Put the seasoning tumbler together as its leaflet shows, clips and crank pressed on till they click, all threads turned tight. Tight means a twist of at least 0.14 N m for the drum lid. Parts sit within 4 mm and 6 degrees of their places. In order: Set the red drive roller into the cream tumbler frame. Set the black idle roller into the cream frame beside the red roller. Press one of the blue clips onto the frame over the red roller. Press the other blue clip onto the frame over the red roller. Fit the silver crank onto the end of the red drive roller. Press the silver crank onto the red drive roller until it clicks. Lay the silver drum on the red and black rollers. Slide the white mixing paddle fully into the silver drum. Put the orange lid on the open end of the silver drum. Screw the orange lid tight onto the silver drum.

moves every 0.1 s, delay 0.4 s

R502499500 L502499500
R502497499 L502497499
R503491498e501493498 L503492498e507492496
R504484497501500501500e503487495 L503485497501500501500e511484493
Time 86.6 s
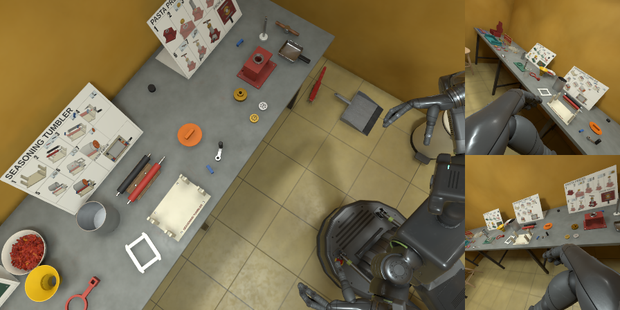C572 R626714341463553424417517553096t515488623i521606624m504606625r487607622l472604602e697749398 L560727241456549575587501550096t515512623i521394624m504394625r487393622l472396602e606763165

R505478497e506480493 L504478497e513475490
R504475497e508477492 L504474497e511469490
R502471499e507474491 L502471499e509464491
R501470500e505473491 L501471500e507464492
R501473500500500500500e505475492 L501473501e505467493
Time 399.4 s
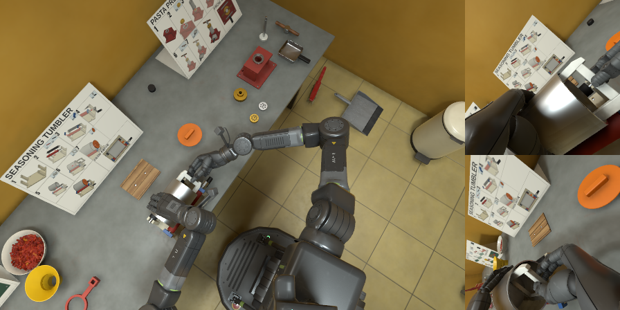C572 R463774318444500417436564543005t516537625i524558626m506556625r490542556l478542551e582741348 L446773292474596494581518444096t515511623i521393623m504396625r488396622l472395601e448745208

R499501498515500522500
R497501497514500520500t495518493i498487495m500499499
R495501494511500516500t493518493i498488496
R492500489507500510500t491517494m500497499
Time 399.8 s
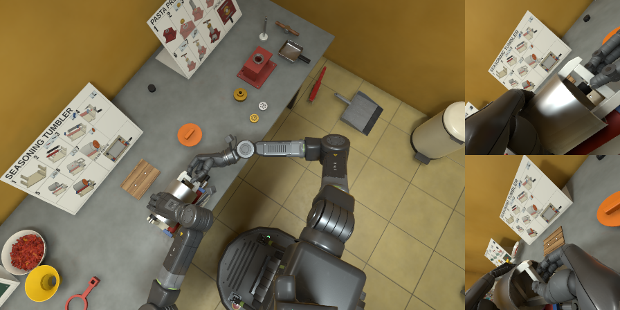C572 R463774318444500417422533553005t519537625i524559626m505554624r490542556l478542551e586755338 L446773292478597491582513444096t515511623i521393623m504396625r487396622l472395601e448744209

R488500484504500506500
R486500480
R485500480t489517493i499487495m500499499
R487499483t493517493i499490496m500494497e492502501 Lt501474504i501516504m500514502
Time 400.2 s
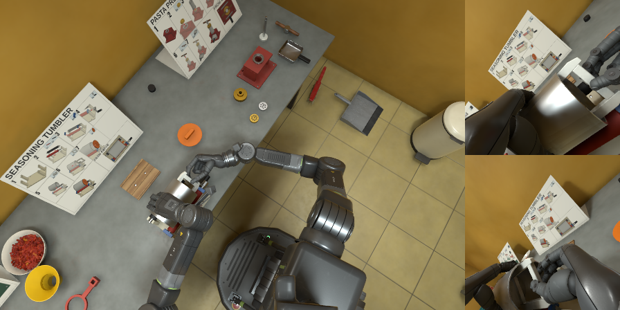C572 R462774317444500417417504556005t522537625i523561626m506552623r490542556l478542551e585771324 L446773292478597491582513444096t515511623i520393623m504396625r487396622l472395601e448744209

R490499486t498517493i499493497m500490495
R492499489t501517494i500495499
R495499492
R496499495
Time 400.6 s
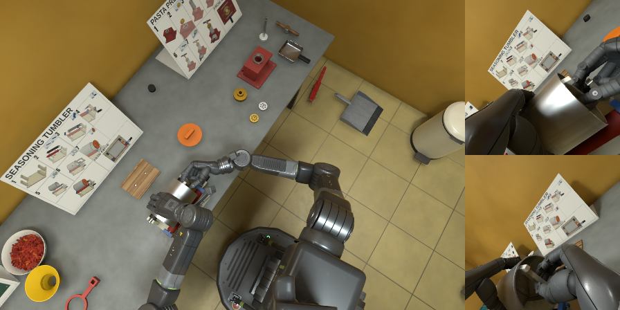C572 R458774310444500417417500556005t513537625i523556625m506557625r490542556l478542551e581775320 L446773292479597491582512444096t515511623i521394623m504396625r487397622l472395601e448744209

hold
Rt501517494m498488494
hold
hold
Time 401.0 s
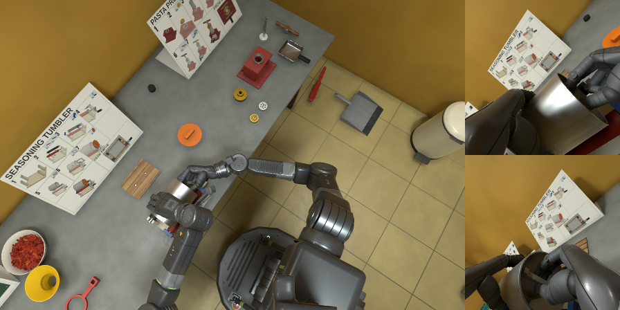C572 R456774307444500417417500556005t513536624i524556625m507557625r490542556l478542551e579775320 L446773292479597490582512444096t515512623i521394623m504397626r488397622l472395601e448744209

hold
R499500500t502517494
R498500500
hold
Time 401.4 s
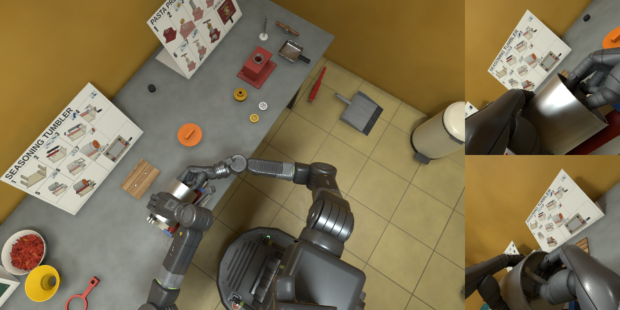C572 R455774306444500417417500556005t513536625i524556625m505556625r490542556l478542551e579775320 L446773292479597490582512444096t515512623i521394623m504397626r488397622l472395601e448744209

R498499500
hold
hold
hold
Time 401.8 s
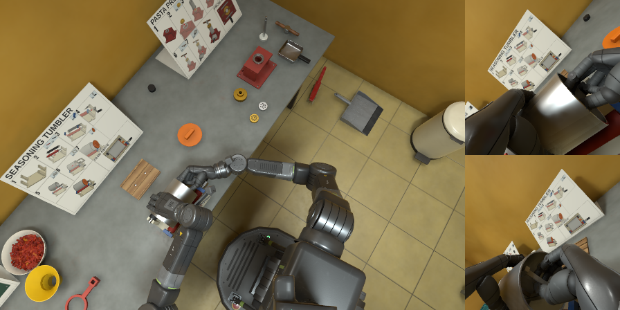C572 R455774306444500417417500556005t514536625i524556625m505556624r490542556l478542551e579775320 L446773292479597490582512444096t515512623i521394623m504397626r488397622l472395601e448744209

hold
Rt503517494i498495498m500488493
R499499498 L498506497
Lt502475504i500515504m500513501
R498500497 L497506496
L497506495499499499500
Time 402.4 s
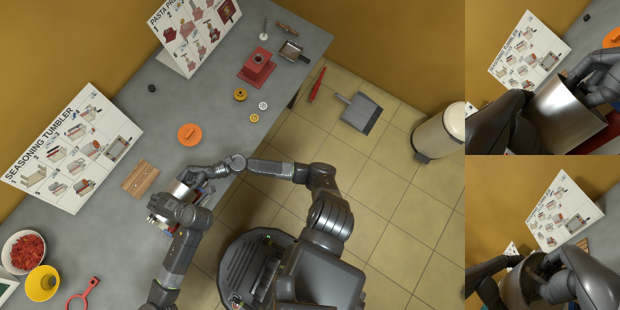C572 R455774307444500417417500556005t514536625i524556625m505556624r490542556l478542551e578775320 L446773292479597490582512444096t515512623i521394623m504397626r488397622l472395601e448744209

L497506495
L497506495
L496506494
hold
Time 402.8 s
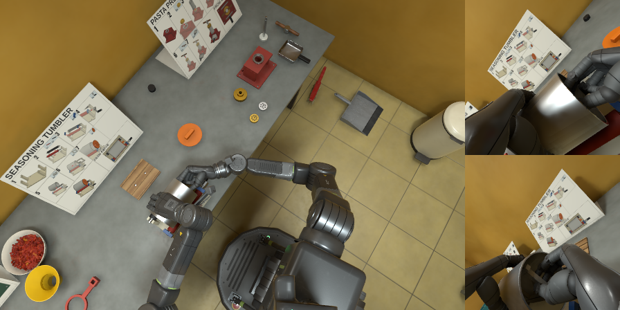C572 R455774306444500417417500556005t515536625i523557625m504555624r490542556l478542551e578775320 L446773292479597490582512444096t515512623i521394623m504397626r488397622l472395601e448744209

hold
L497506495t498475504i499516504
hold
hold
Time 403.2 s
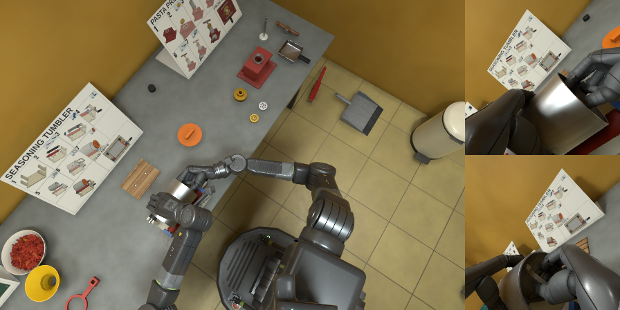C572 R455774306444499417417500556005t515536625i523557625m504555624r490542556l478542551e578775320 L445773292479597490582512443096t516512623i522394623m504397626r488397622l472395601e447744209

hold
L497506496
L498506497
L499506497
L499506498
hold
R499499498t501517494
hold
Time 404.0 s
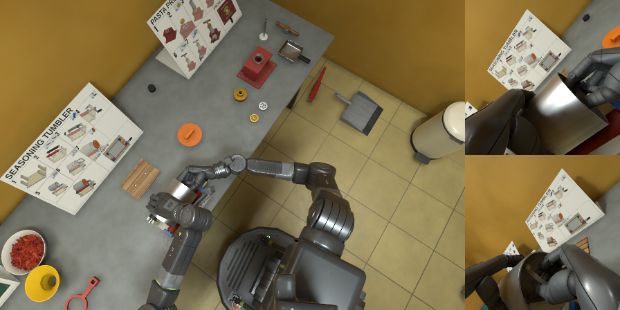C572 R455774306444499417417500556005t515536625i523557625m504555624r490542556l478542551e578775320 L445773292479597490582512444096t516512623i521394623m504397626r488397622l472395601e448744209

hold
hold
R499499499
hold
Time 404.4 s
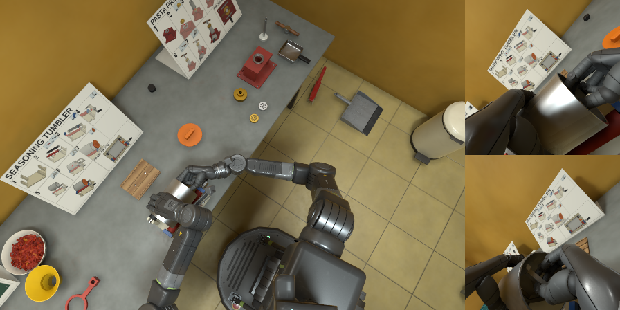C572 R455774306444500417417500556005t515536625i523557625m504555624r490542556l478542551e578775320 L445773292479597490582512444096t515512623i521394623m504397626r488397622l472395601e448744209

R500499500
hold
hold
R499500499
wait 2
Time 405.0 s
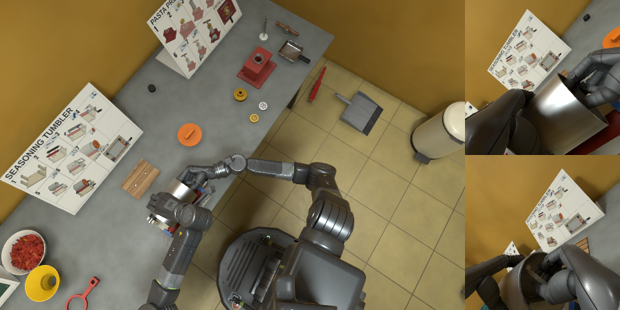C572 R455774306444499417417500556005t515536625i523557625m504555624r490542556l478542551e578775320 L446773292479597490582512444096t515512623i521394623m504397626r488397622l472395601e448744209

hold
Rt498496500i500502500m500504500
Rt498494499i500503500
Ri500503500
Rt499496499m500504499
Rt499500500i499500500m500502501
Rt500502501i499499500
Rm500499501
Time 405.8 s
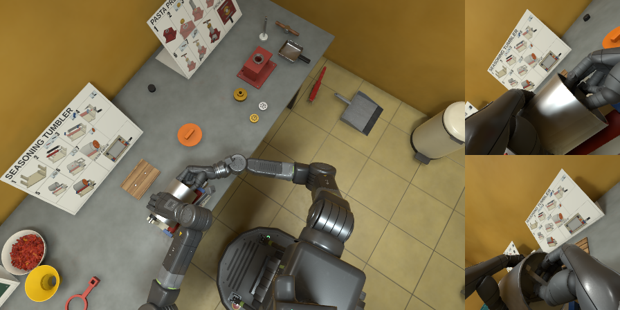C572 R455774306444500417417500556010t514533624i523559625m504558623r490542556l478542551e578775320 L446773292479597490582512444096t515512623i521394623m504397626r488397622l472395601e448744209

Rt500502500m500498501
Rm500499501
Ri499500500
Rm500501500
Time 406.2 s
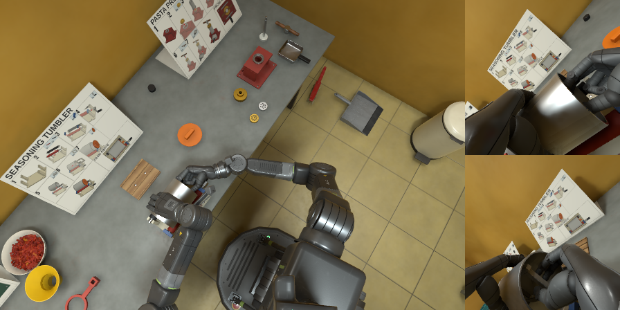C572 R455774306444500417417500556014t512531624i522560626m504560624r490542556l478542551e578775320 L446773292479597490582512444096t515512623i521394623m504397626r488397622l472395601e448744209

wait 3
L499506497500499500500
L499506497501499502500
L499506497502499503500
L499506496502499503500r501509502
L499506496502499504500
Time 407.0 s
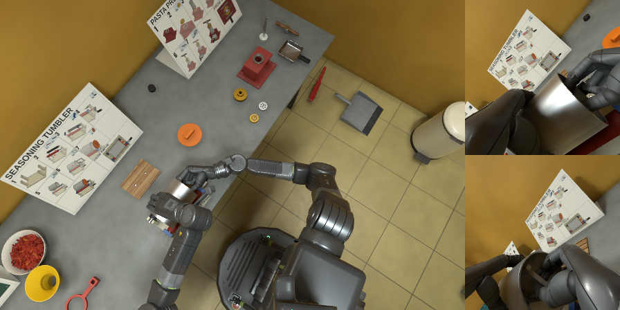C572 R455774306444500417417500556012t513533624i521560626m504560625r490542556l478542551e578775320 L446773292479597490582512444096t515512623i521394623m504397626r488397622l472395601e448744209

L500506496502500504500e499501497
L500506496502500504500
hold
L500506497501499502500
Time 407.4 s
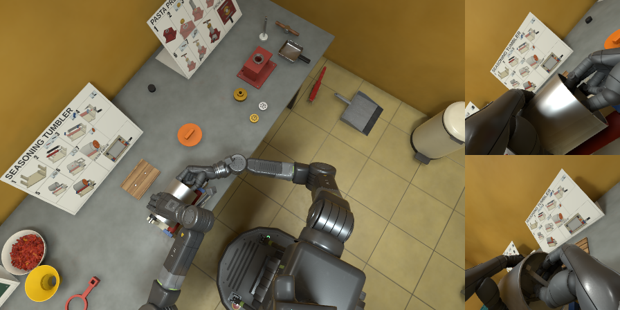C572 R455774306444500417417500556012t513533624i521560626m504560625r490542556l478542551e578775320 L446773292476597493582516444096t514512623i521394623m504397626r488397622l472395601e448745209

hold
hold
hold
hold
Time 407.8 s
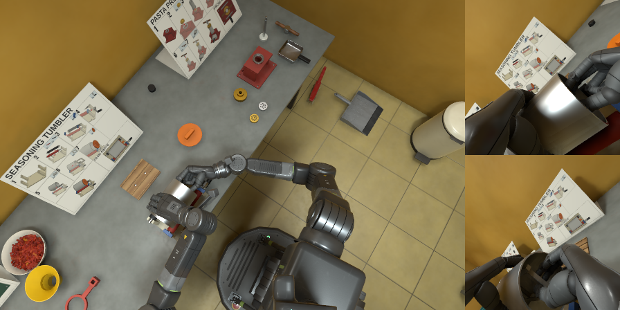C572 R455774306444500417417500556012t513533624i521560626m504560625r490542556l478542551e578775320 L445773292472596495581521445096t515512623i521394623m504397626r488397622l472395601e447744208

hold
Lt502475504r500509502
hold
hold
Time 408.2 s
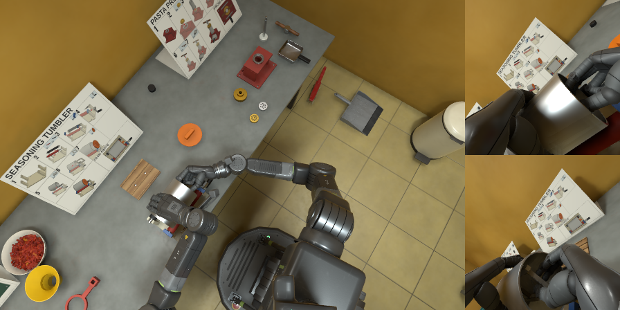C572 R455774306444500417417500556012t513533624i521559626m504560625r490542556l478542551e578775320 L445773292470595496581523445096t514512623i521394623m504397626r488397622l472395601e447745208

hold
hold
hold
hold
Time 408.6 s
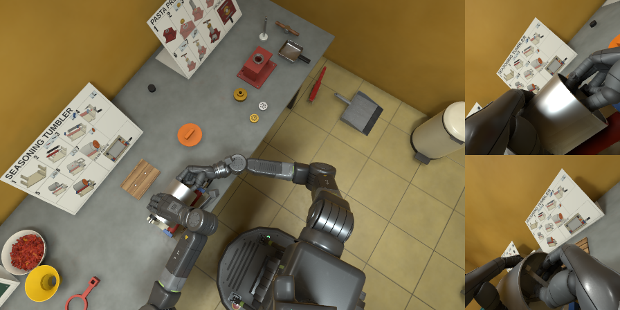C572 R455774306444500417417500556012t513533624i521559626m504560625r490542556l478542551e578775320 L445773292470595496580523445096t514512623i521394623m504397626r488397622l472395601e447745208

hold
hold
hold
hold
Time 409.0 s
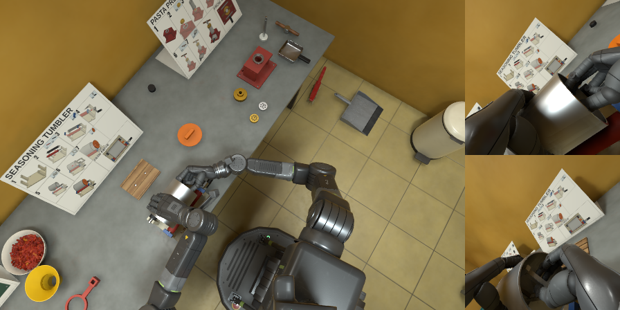C572 R455774306444500417417500556012t513533624i521559626m504560625r490542556l478542551e578775320 L446773292470595496580523445096t515512623i521394623m504397626r488397622l472395601e447745208

hold
hold
hold
hold
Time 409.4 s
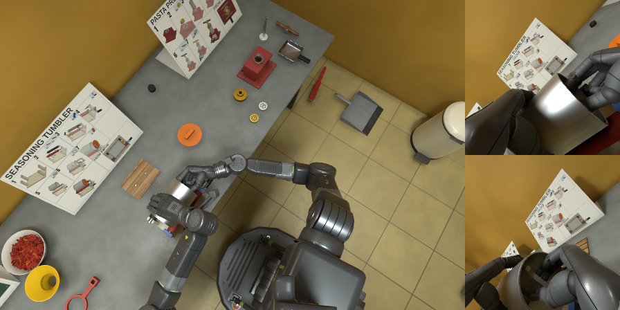C572 R455774306444500417417500556012t513533624i521560626m504560625r490542556l478542551e578775320 L446773292470595496580523445096t515512623i521394623m504397626r488397622l472395601e447745208

hold
hold
hold
hold
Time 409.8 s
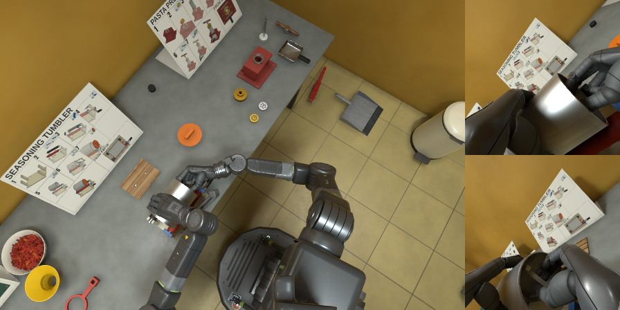C572 R455774306444500417417500556012t513533624i521560626m504560625r490542556l478542551e578775320 L446773292470595496580523445096t515512623i521394623m504397626r488397622l472395601e447745208

hold
hold
L499506498
hold
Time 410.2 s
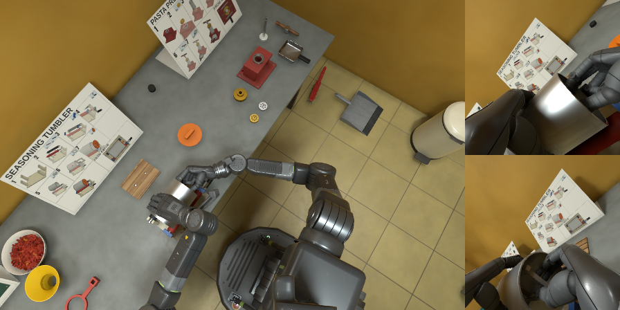C572 R455774306444500417417500556012t513533624i521560626m504560625r490542556l478542551e578775320 L445773292470595496580523445096t515512623i521394623m504397626r488397622l472395601e447745208

hold
hold
hold
Lt502474504r500508502
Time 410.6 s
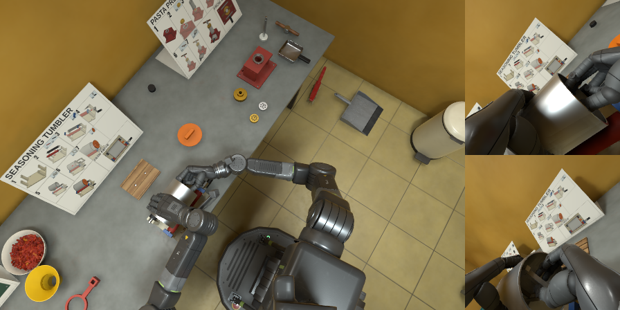C572 R455774306444500417417500556012t513533624i521560626m504560625r490542556l478542551e578775320 L445773292470595496580523445096t515512623i521394623m504397626r488397622l472395601e447745208

hold
Rt502505500i502495500m502496500r500498510l501497508
hold
Ri502494499m502496500
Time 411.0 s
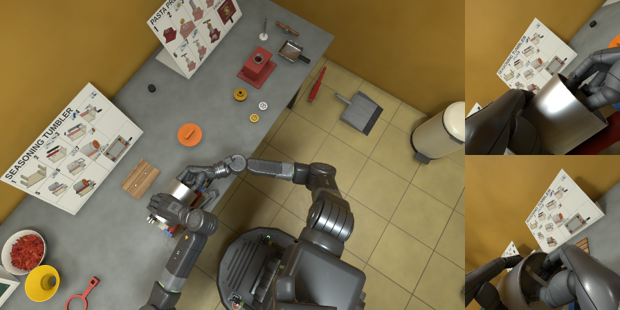C572 R455774306444500417417500556012t513533624i521560626m504560625r490542556l478542551e578775320 L445773292470595496580523445096t515512623i521394623m504397626r488397622l472395601e447745208

Ri500498499m500499499
Rt502510497i499496498m500497498r500500499l500501499
Rt503517494i498494497m499494496r500500497l501500497
Rt503518494i498492497m499493497l501500497
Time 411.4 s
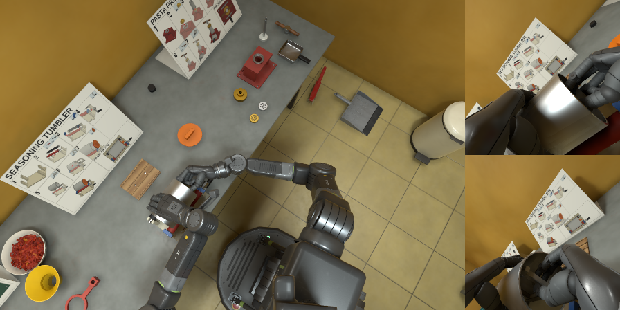C572 R455774306444500417417500556007t514535624i523557626m506557625r490540564l479539558e578775320 L445773292470595496580523445096t515512623i521394623m504397626r488397623l472395601e447745208

Rt503517494i498491497m499492497r500500497l501501497
Rr500500497l501501497
hold
Rr500501497l500500498
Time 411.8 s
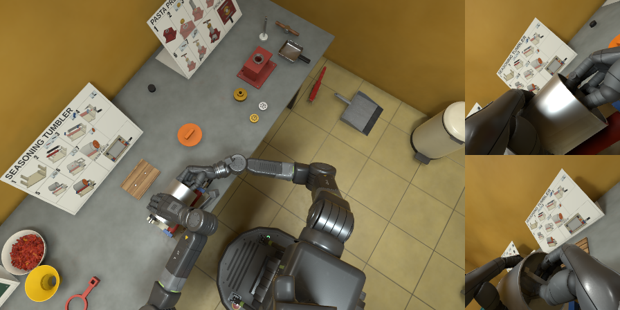C572 R455774306444500417417500556006t514536624i524556625m506557625r490540564l479539558e578775320 L445773292470595496580523445096t515512623i521394623m504397626r488397623l472395601e447745208

hold
Rr500501497l500501498
hold
hold
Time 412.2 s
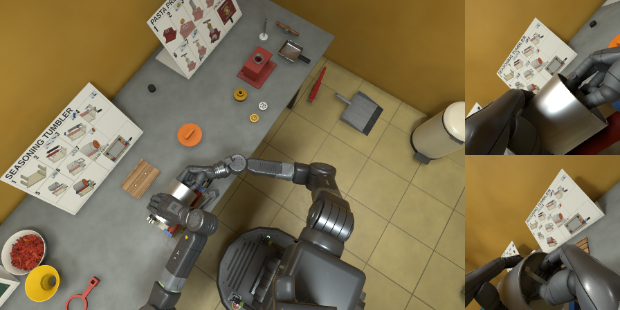C572 R455774306444500417417500556005t514537624i523556626m506557625r490540561l479540555e578775320 L445773292470595496580523445096t515512623i521394623m504397626r488397623l472395601e447745208

Rr500501498l500501499
hold
hold
Lt503474504r500507501
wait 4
